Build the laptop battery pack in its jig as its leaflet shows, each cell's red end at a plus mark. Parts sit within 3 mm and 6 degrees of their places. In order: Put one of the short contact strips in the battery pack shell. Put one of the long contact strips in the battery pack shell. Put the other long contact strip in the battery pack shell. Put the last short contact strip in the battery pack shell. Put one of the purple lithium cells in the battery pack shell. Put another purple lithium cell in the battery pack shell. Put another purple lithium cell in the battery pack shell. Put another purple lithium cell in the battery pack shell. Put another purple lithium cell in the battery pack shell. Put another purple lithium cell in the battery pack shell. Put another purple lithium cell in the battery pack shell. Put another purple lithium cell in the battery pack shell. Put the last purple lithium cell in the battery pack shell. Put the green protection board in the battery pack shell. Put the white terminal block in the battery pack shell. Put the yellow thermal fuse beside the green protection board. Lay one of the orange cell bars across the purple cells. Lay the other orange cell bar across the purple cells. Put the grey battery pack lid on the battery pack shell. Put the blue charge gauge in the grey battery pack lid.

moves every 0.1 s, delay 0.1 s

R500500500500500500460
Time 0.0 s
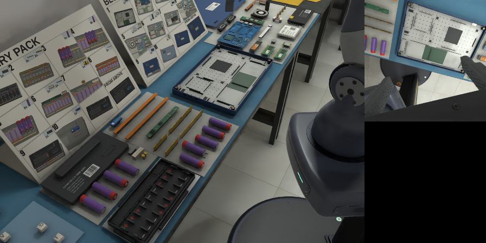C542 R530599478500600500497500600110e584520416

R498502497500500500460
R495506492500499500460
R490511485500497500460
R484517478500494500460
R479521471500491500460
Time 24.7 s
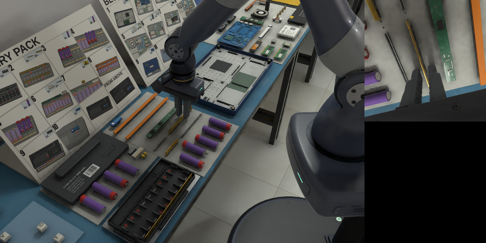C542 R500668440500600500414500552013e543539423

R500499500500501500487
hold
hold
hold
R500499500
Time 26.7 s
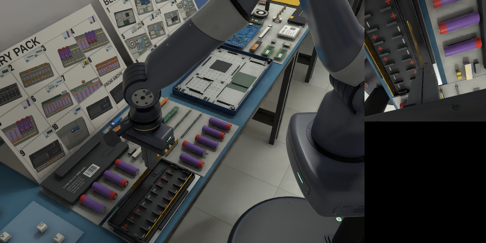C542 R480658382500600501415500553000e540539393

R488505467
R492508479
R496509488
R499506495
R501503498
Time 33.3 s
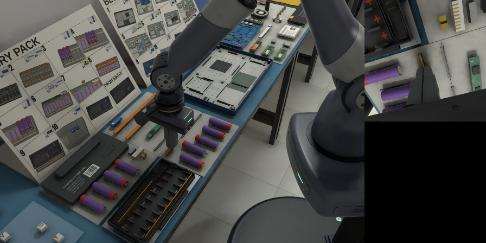C542 R493667410500600500415500552000e540538406

R495476482
R492481467
R490490456
R490500458500499500500
R492507466
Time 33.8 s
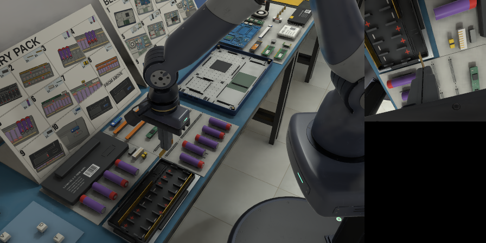C542 R489658397500600500415500553000e544535399

R496510480
R499510490
R500507497
R500503500
hold
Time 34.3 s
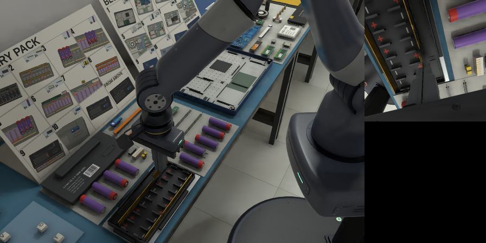C542 R487662387500600501414500552000e540538394

hold
hold
R501502501
R501505502
R501505501
R501503500
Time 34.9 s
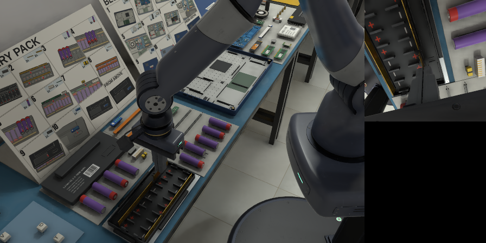C542 R487664387500600500415500552000e539539394

R501502500
hold
R501501501
R501501502
hold
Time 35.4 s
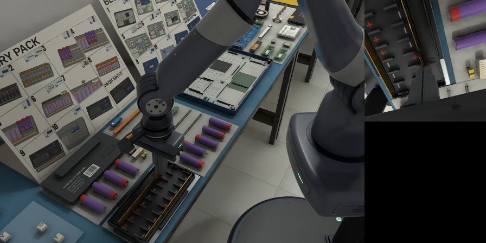C542 R487665387500600500414500552000e539540394

R500501501
R501502501
R501503500
R501503500
R501502500
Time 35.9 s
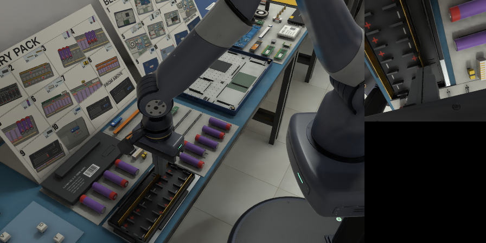C542 R487666387500600500415500552000e538540394

hold
R501502501
hold
hold
hold
R500500501
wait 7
R501499501500500500514
R501499501500500500510
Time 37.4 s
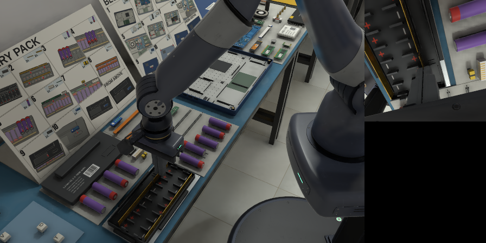C542 R487666387501600500415500552000e538541394

hold
R500500500
R500499500
R501494500
R502488502500501500500
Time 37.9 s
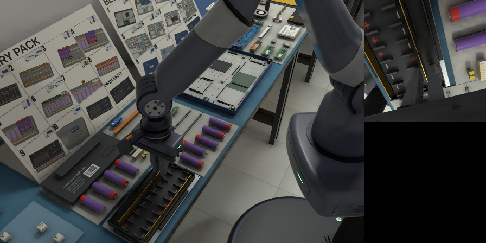C542 R486666387501600500415500552010e538541394

R507483508500506500500
R513481516500513501500
R521485523500520500500
R526491528500525500518
R526496530500527500500
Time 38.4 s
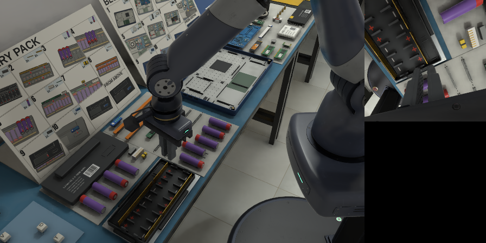C542 R493658395500600500429500570010e545534397

R525498530500528500500
R524499528500529500500
R524499527500530500500
R524499525500529500500
R524500525500529500500
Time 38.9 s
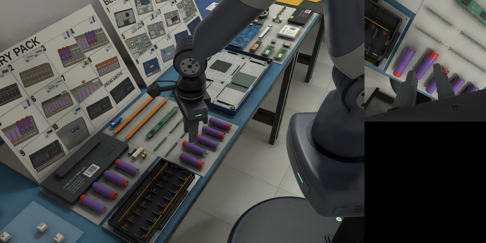C542 R506657410500600500475500597028e553529405

R524500526500529500500
R523501526501529500500
R524501525501528499500
R524502525500526500500
R522503523500521500500
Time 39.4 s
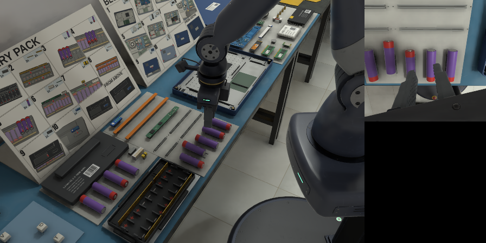C542 R519658424500600500529500596028e560527411

R520504520500517500500
R514505515501511500500
R509505510501507500500
R504504505
R502502502
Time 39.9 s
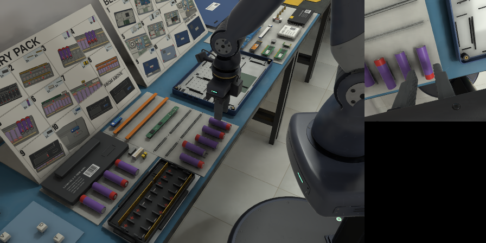C542 R527660432499600500551500586028e563526416

R501501501
hold
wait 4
R500500499
hold
hold
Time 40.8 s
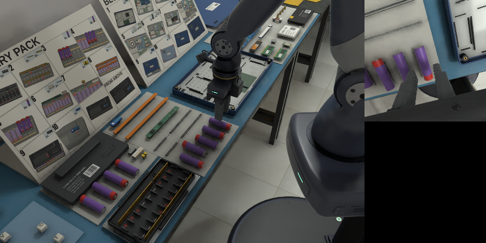C542 R527661432500600500551500586028e562527417

R500500500
R500503500
R499508500
R499513499
R500516500500501499500
R501514500
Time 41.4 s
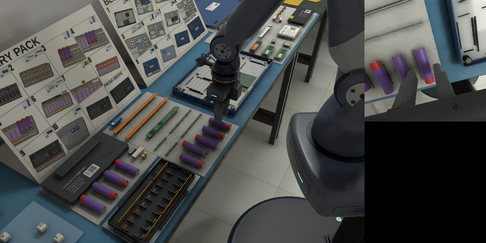C542 R527664432500600500551500586028e559528418

R500509500
R500504500
R500502500
hold
R500500501500500501472
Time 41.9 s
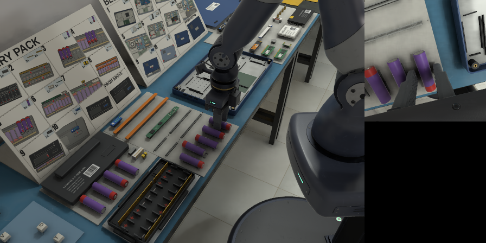C542 R527669432501600500552499585028e554531420

hold
hold
hold
R501499500
R501493500
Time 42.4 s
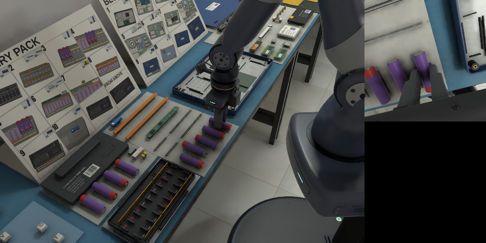C542 R527669432500600500552500585017e554531420

R500485500500499500500
R497478495500494499500
R493476487500487499500
R487481478501480499500
R482489471502474498500
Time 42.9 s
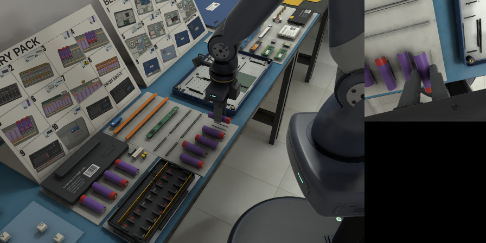C542 R525661430501600501544499590017e561527415

R481496470502472498500
R481499471502470499500
R483499473502469499500
R483499474502469499500
R483500475502469499500
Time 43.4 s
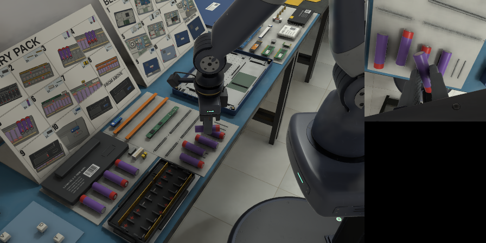C542 R515658414502600506491494599017e558527406

R483500475502468500500
R484500476502469500500
R483499477503468501500
R483498477503468501500
R483498476502469501500
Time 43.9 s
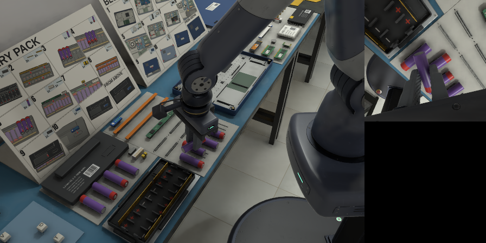C542 R506658401497599511436490576017e554529398

R484499476502469502500
R484499475502468502500
R484498474502468503500
R483498474501468503500
R484499474501468502500
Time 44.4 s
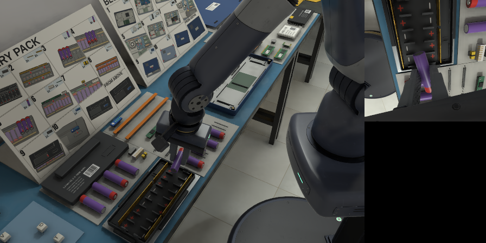C542 R497657387487599511405485527017e552531391

R483500473501468503500
R484500472500468503500
R484500471500468503500
R484500472500469503500
R483499471500470503500
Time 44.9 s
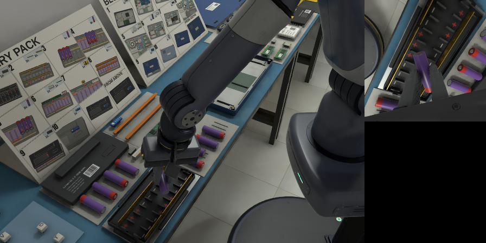C542 R487658372478598502407480468017e549533386

R482499470499470503500
R482500470499471503500
R483501472499475503500
R485502475499480502500
R489504482499487501500
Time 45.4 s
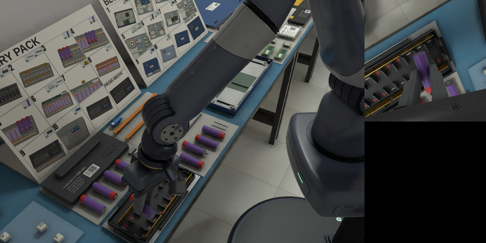C542 R478658355475596489438476425017e544538381

R493505488499492501500
R497505495499496501500
R500504499
R501502501
hold
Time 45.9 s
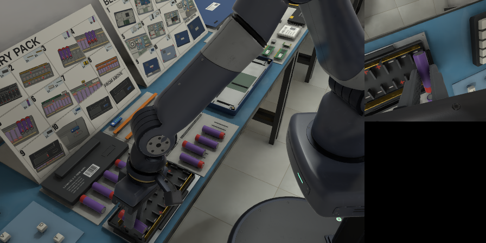C542 R474661349476596485450474417017e540541379

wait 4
R501498502
hold
R501499501
hold
hold
R501501501
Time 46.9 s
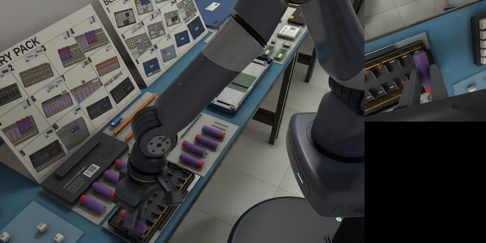C542 R474661349476596485450474418017e541541379

R501504500
R501506501
R501506501
R501505501
R501505500
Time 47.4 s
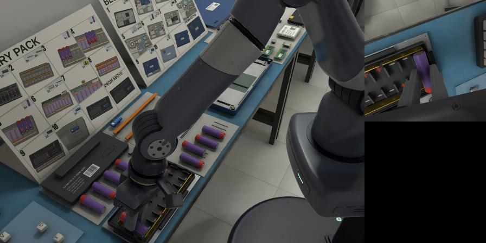C542 R474663350476596485450474417017e539542379

R501504500
R502503501
R502501501
R501500500
hold
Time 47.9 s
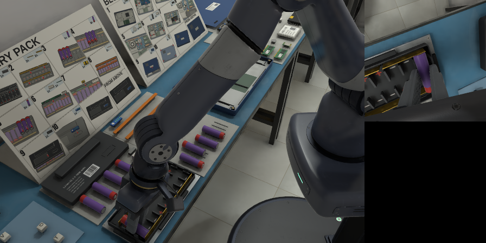C542 R475666349476596485450474418017e538544378

R500500500500500500514
R500500501500500500504
R500498501
R501494499
R502490503
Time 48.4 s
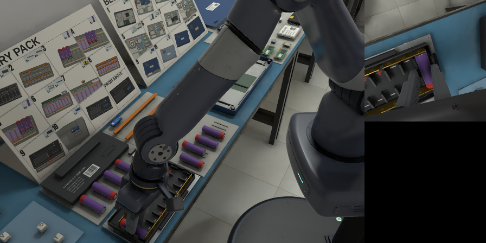C542 R474666349476596485450474417021e538544378

R499483510501500498500
R492479518502500496500
R481482527504499493500
R473490533506499491507
R471498535507500490500
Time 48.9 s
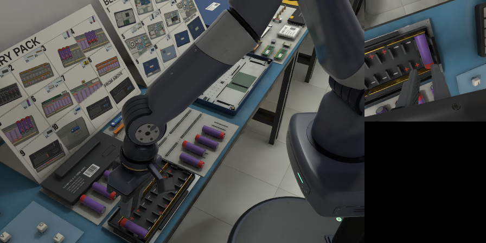C542 R471658356482598488449480416021e539542382

R473502533507500490500
R477503528506499492500
R481503524504499494500
R487504516503500496500
R492504510
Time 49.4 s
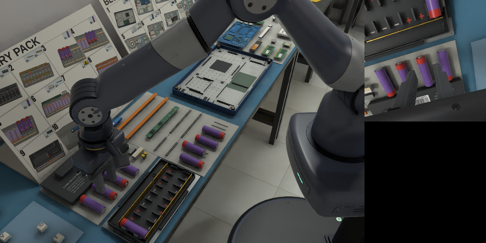C542 R457658372499600498448498415028e527553387

R496503505
R499502502
hold
R501500500
hold
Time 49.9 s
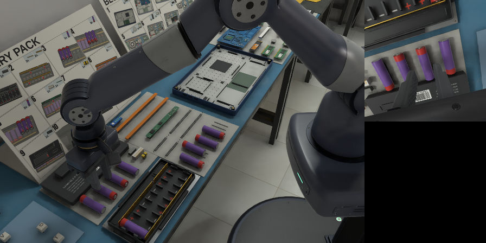C542 R454660375500600500448500415028e524556388

hold
R501503501
R500507501
R501513501
R501516500
R502514500
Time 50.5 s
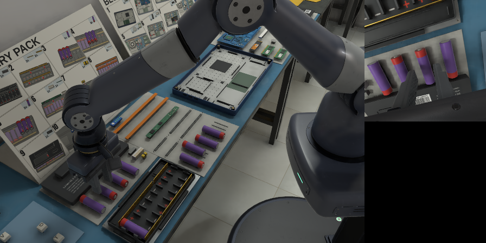C542 R454665375500600500448500415028e523558388

R501509500
R501504501
R501502501
R501501501
R501501501500499500472
